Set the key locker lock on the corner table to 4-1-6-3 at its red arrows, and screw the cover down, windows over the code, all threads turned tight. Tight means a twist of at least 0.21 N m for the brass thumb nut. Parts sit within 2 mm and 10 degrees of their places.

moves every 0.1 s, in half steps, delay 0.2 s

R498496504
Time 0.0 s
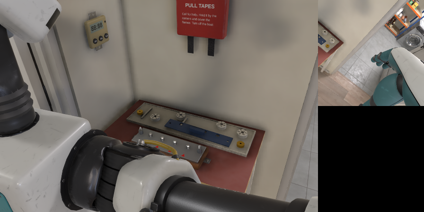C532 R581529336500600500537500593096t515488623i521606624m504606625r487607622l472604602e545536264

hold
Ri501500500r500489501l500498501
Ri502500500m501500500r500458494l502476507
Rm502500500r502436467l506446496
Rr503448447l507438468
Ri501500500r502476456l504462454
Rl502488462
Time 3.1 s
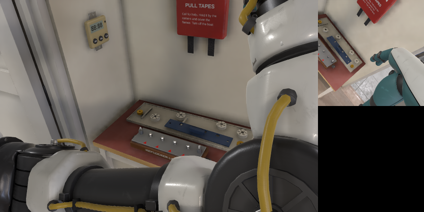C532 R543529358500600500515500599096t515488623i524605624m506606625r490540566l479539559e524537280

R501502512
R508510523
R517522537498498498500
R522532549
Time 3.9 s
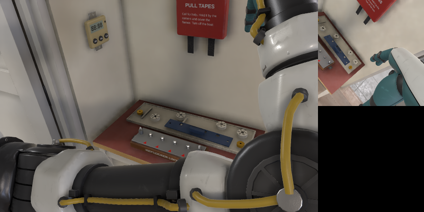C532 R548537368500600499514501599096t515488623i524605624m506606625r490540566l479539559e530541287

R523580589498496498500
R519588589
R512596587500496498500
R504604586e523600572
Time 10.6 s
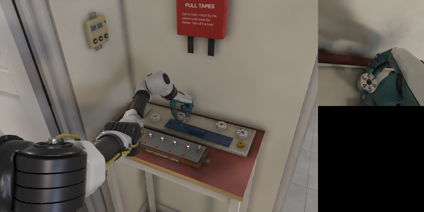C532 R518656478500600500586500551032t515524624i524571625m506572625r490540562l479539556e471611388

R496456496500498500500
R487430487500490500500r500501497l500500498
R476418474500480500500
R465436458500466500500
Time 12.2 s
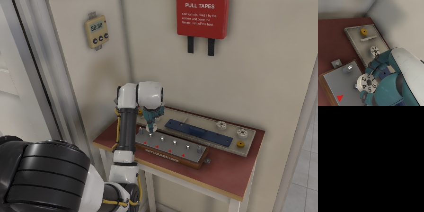C532 R488641442500600500497500600032t515523624i524570625m506570625r490542556l478542551e468641359

R498498498500500502500
hold
hold
hold
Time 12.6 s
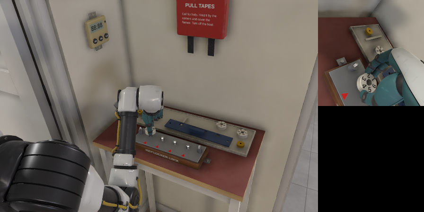C532 R487645441500600500493500600032t516523624i524570625m506571625r490543556l478542551e468642357

R496500498502500498500
R494504498504500496500
R496506498
R498506500
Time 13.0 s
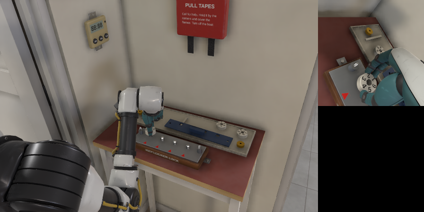C532 R487645441500600500493500600032t516523624i524570625m506571625r490543556l478542551e468642357

R498508498
R498508498
R498506498
R498506498
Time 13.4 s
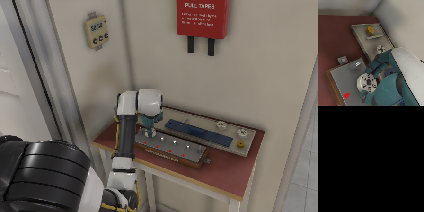C532 R486647441501600501493499600032t516523624i524570625m506571625r490543556l478542551e467643356

R498506498
R498504498
hold
hold
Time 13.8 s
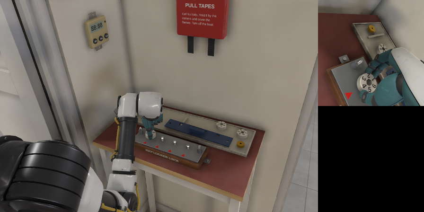C532 R486649441501600501493499600032t516523624i524570625m506571625r490543556l478542551e467644355

Rt502520495i498489497m500490496
Rt501509498i499495499m500495498
Rt500499500i500501500m500501500
Rt500497500i500503500m500503500
Rt500496500i500504500m500504500
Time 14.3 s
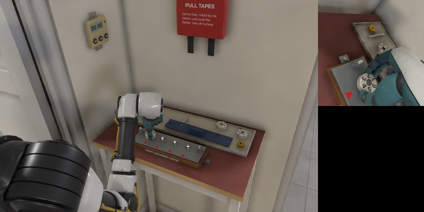C532 R486650441501600501493499600033t516523624i524570625m506571625r490543556l478542551e467644354

Rt500494500i500507500m500506500r500499502l500499501
Ri500505500r500499504l501498505
Rt499497500r500497505l500499504
Rr500499506l501498504
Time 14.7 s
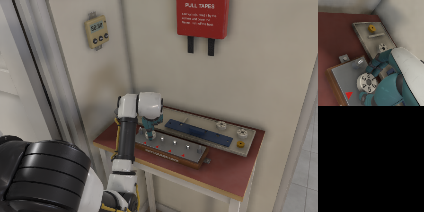C532 R486650441501600501493499600041t516519624i524575625m506575625r490543556l478542551e467644354

Rr500500504l501499505
R496494498r500501503l501499504
R496478498m500499500r500500502l500500502
R498458500l500500501
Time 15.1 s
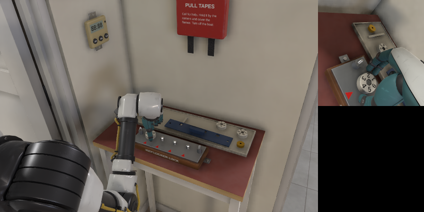C532 R486650441501600501493499600048t515516624i524578625m506578625r490541563l479539557e467644354

R502448530500490500500r500499501
R505450568498474500500r500499501
R509464598498464500500
R512482607500460502500
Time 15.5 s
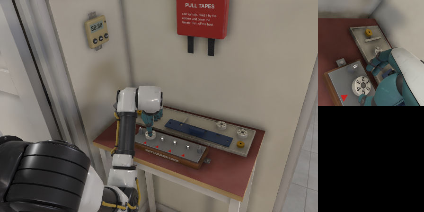C532 R486643444501600502490498599047t515515624i524578625m506578625r490541565l478539559e468641359

R509496602500462502500
R508504586500468500500
R506508576502472500500
R504518552502480500500
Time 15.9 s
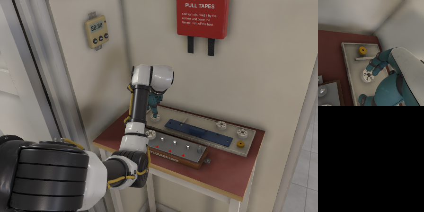C532 R489639465500600500464500593047t515516624i524578625m506577625r490540566l479539559e475625377

R500528526502490500500
R499522508502496500500
hold
R498498498
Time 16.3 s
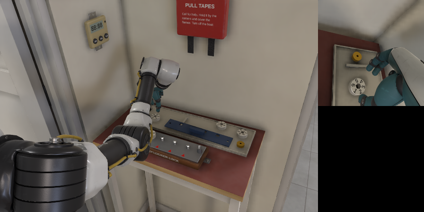C532 R490643477499600499450500587047t515516624i524578625m506577625r490540566l479539559e477613386

hold
hold
hold
R498518498
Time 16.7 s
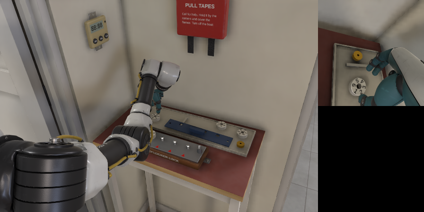C532 R490645477499600500449500586047t515516624i524578625m506577625r490540566l479539559e477613386

R500538498
R500544496500500498500
R500534498
R496524498
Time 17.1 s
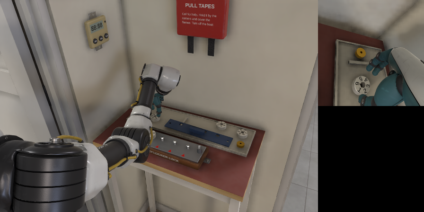C532 R490650477499600500449500586047t515516624i524578625m506577625r490540566l479539559e476614385

R496516498
hold
hold
hold
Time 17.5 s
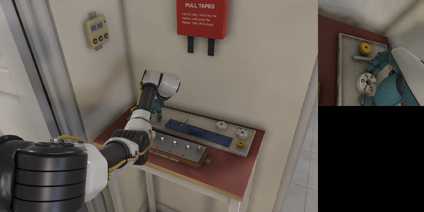C532 R490656477500600500449500586047t515516624i524578625m506577625r490540566l479539559e476615384

Rt500512500i500488500m500488500
hold
R498498498t500511500i500487500m500488500
Rt500503499i499498499m500498498
Rt501513497i499495498m500495497r500501498l500501498
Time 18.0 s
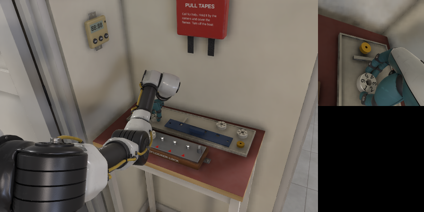C532 R490656477500600500449500586034t515521624i524571626m506571626r490540566l479539559e476616384

Rt502522494i498492497m500492496r500500497l501500497
Rt503524493i499490497m500490496l501501497
Ri498488497m499488496r500500497l501501497
Rt502523494r500500497
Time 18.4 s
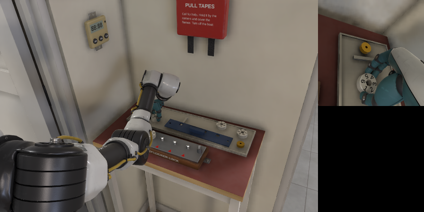C532 R490656477500600500449500586033t515522624i524570625m506570625r490540564l478539558e476615384

Rt502522494l500500498
R498486498r500500497l500500498
R498464496
R501436486500506500500t502523494r500501497l500501498
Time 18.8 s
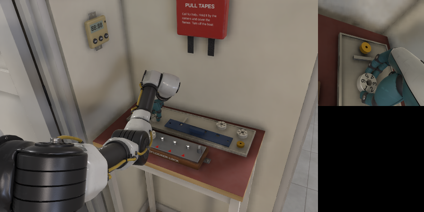C532 R490656477500600500449500586032t515522624i524570625m506569625r490540561l479540555e476616384

R504414466500518500500
R508424441500532500500
R512454421500542500500r500501499l500501499
R513482409500550500500
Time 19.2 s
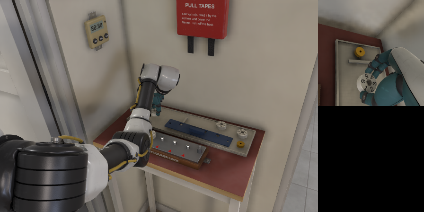C532 R491647476500600500452500588032t515522624i524570625m505569625r490541558l479541553e476618383

R517492399498558500500
R518498388498562502500t501523494r499501499l500500499
R518504388498562502500
R515512401498556500500
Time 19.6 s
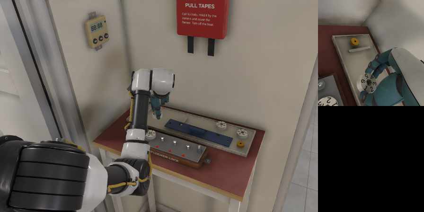C532 R494639456500600501488499599032t515522624i524570625m505569625r490542557l478542551e475632369

R509524433498538500500
R504532466498520500500
R501524488
hold
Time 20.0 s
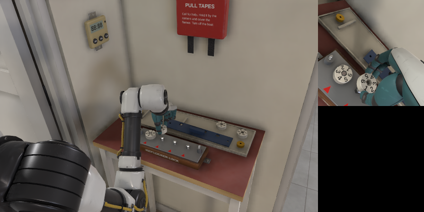C532 R498642436500600501526499596032t515522624i524570625m505569625r489542556l478542551e472643354

hold
hold
hold
R496498498502502498500
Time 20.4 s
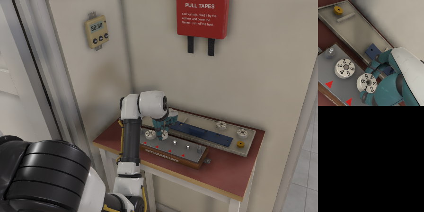C532 R498645435499600500529500596032t515522624i524570625m505569625r489542556l478542551e472644352

R496502500504504498500
R496506498
R498506498502502500500
R498506498
R498508498
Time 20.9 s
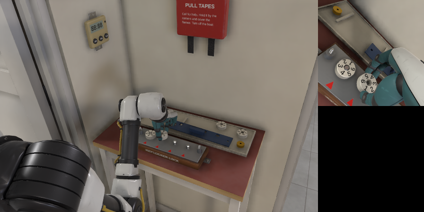C532 R498646435500600502531498595032t515522624i524570625m505569625r489542556l478542551e470645351

R498508498
R498506498
R498506498t500523494m501489497r500501500
R498506498
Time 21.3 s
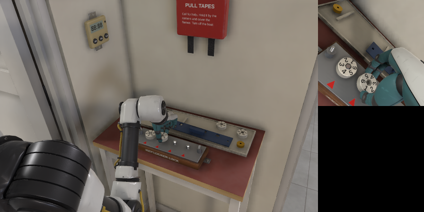C532 R498648435500600502531498595032t515522624i524570625m505569625r489542556l478542551e470646350

hold
hold
Rt501518496i499491498m500491497
Rt500507499i500496499m500496499
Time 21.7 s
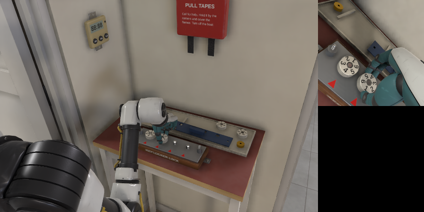C532 R498650435500600502531498595032t514523624i524570625m506570626r490543556l478542551e470646349

Rt500499500i500501500m500501500
Rt500497500i500503500m500503500
Rt500495500i499505500m500505500
Rt500493500i499507500m500508500r500500503l500499501
Rt501496500m500506500r500498506l501498505
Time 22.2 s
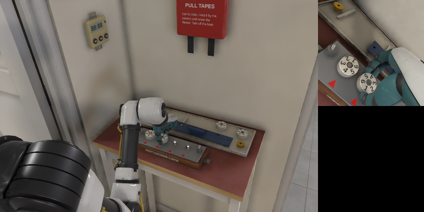C532 R498650435500600502532498595037t514520624i524572625m506572626r490543556l478542551e470646349

Ri500503500m500503500r500499504l501498504
Rr500497504l501498504
Rr500499504l501499505
R498492498r500498503
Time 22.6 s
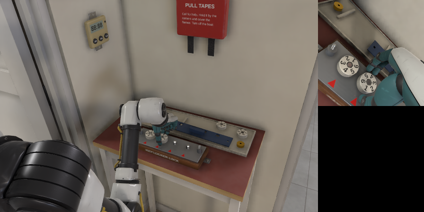C532 R498650435500600502531498595048t515515624i523578625m506579626r490542561l478540555e470646349

R498474498r500500502
R502454502502502500500r500500502
R533446514502516502500
R572450525500534504500
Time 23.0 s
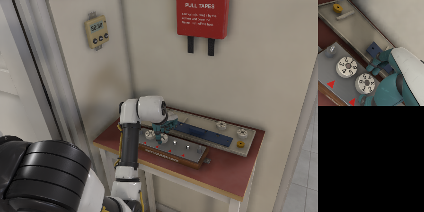C532 R498647435500600502532498595048t515515624i524578625m506579626r490540565l479539559e470646349

R601468535500548506500
R613486540502554506500
R615494542504556506500
R615494540506556506500
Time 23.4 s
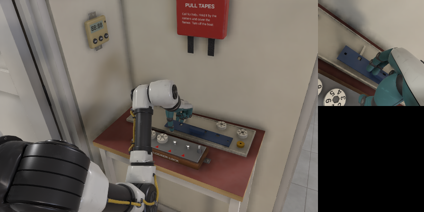C532 R514639441497600503555499583048t515515624i524578625m506579626r490540566l479539559e480639357

R615496540506556506500
R615498540506556504500
R607502538506552502500
R591508533506546502500
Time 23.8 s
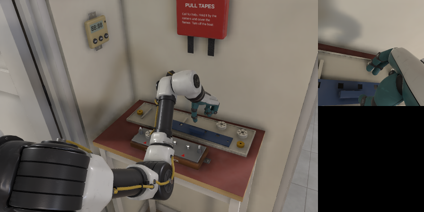C532 R539639451494600508584500554048t515515624i524578625m506578626r490540566l479539559e491629366

R562518522506532500500
R533528512504518498500
R508524503
R498506500
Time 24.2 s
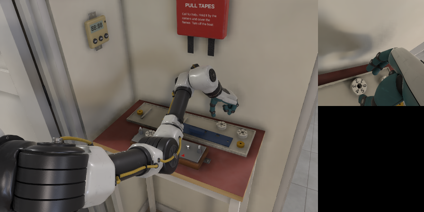C532 R557642457495599513596501528048t515515624i524578625m506578626r490540566l479539559e495616376

hold
hold
R496518498
R496538498
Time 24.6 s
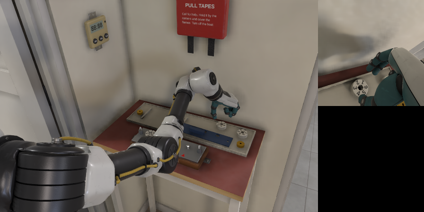C532 R558645457496599513596500527048t515515624i524578625m506578626r490540566l479539559e495615376

R496544498
R498534498
R498524496
R498514496
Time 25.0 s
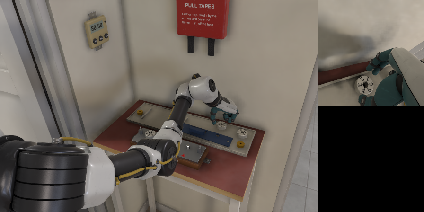C532 R557652458496599513596500527048t515515624i524578625m506578626r490540566l479539559e494617376

R498504498
hold
hold
hold
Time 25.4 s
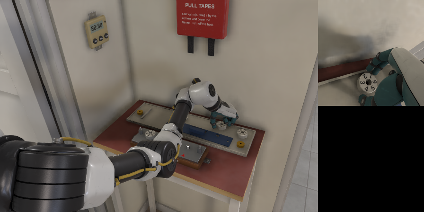C532 R557656457496599513596500527048t515515624i524578625m506578626r490540566l479539559e493618375

Rt500512500i500488500m500487500
hold
Rt500511500i500488500m500487499
Rt501503499i500499499m500498498
Rt501513497i499496498m500495497r500500498l500501498
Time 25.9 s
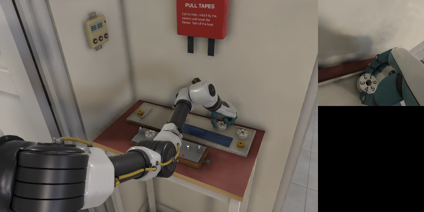C532 R557656458497599513596500527035t515520625i524570626m507570627r490540566l479539559e493618375

R498498498t502523494i498492497m499492496r500500497l501500497
Rt502524493i498490497m499489496
Rt502524494i499488498m499488496r500500497l501500497
Rt501523494r500500497
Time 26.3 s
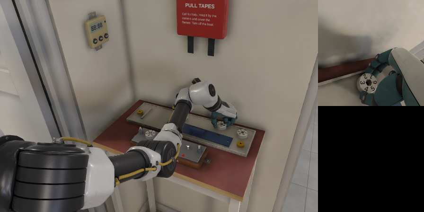C532 R557656458496599513596500527033t515522624i524570625m506570625r490540564l479539557e493618375

Ri499488497l500500498
R496486498r500500497l500500498
R496466496
R491440491500492500500r500501497l500501498
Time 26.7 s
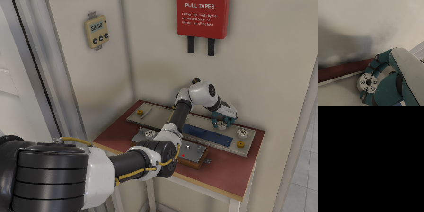C532 R557656458496599513596500527032t515522624i524570625m506570625r490540561l479539555e493618375

R483418481500474500500
R470426468500456500500
R457450457500438500500r500501499l500501499
R448476450500428502500
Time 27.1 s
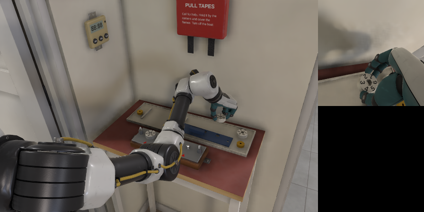C532 R556645456495599513594500535032t515522624i524570625m506570625r490540558l479540553e495619373

R444488448500422502500
R444496448500422500500r500501499l500501499
R444498450498422500500
R444496450498422502500
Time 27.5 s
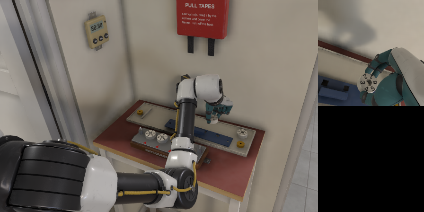C532 R544639445489599509561499579032t515522624i524569625m506570625r490541557l478541552e505626357

R444496450500422502500r499501499
R444496450500422502500
R444496450500424502500
R446502452500426502500
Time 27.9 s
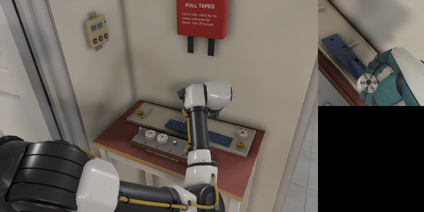C532 R533639434487599501509500600032t515522624i524569625m506570625r490542556l478542551e517624340

R448510454500430502500
R459518465500446502500
R476528478498468502500
R489526491498484502500
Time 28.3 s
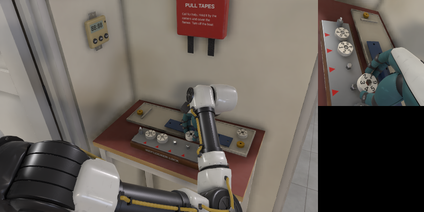C532 R522641424488599495458500591032t515522624i524569625m506570625r490543556l478542551e524618332

R494512496
hold
R498496498
hold
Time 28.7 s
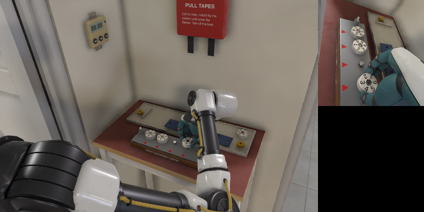C532 R520645422488599493449500586032t515522624i524569625m506570625r490543556l478542551e523620332

R498498500500498500500
R498500500500492500500
R496502500500492500500
R498504500
R498506498t500523494m501489497
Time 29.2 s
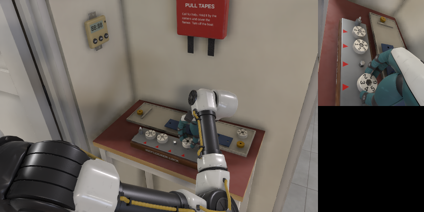C532 R521646422488599492446500584032t515522624i524569625m506570625r490543556l478542551e522620333

R498506498
R498506498
R498506498
R498506498
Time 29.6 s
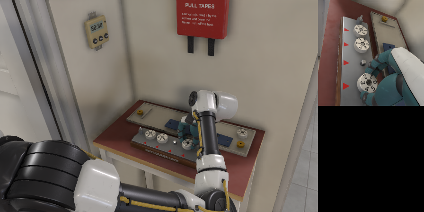C532 R521648423488599492445500584033t514522624i524569625m507571626r490543556l478542551e522621333

R498506500
R498504500
R498500498
Rt503523494m499488496
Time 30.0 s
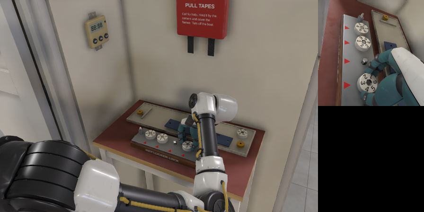C532 R520650423488599492445500584033t513522624i524569625m507571626r490543556l478542551e521622333

hold
hold
hold
Rt502518496i498491498m499491497
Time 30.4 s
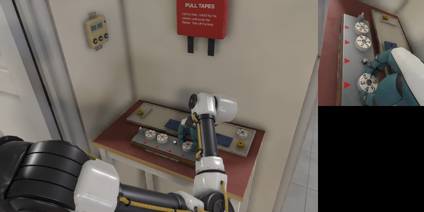C532 R521650423488599492445500584033t514522624i524569625m507570626r490543556l478542551e521622333

Rt501506499i499497499m500497499
Rt500499500i500501500m500501500
Rt500497500i501503500m501503500
Rt500495500i500505500m500505500
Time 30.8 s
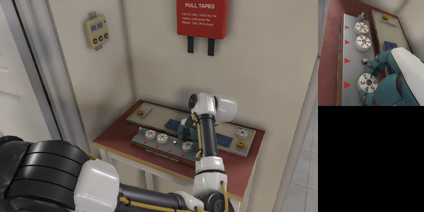C532 R521650423488599492445500584034t514521624i524570625m506571626r490543556l478542551e521622333

Rt500494500i500507500m500508500r500500503l501498504
Rt501496500m500505500r500499504l500499503
Ri500503500r500498507l501498506
Rt501500500r500499504l500499503
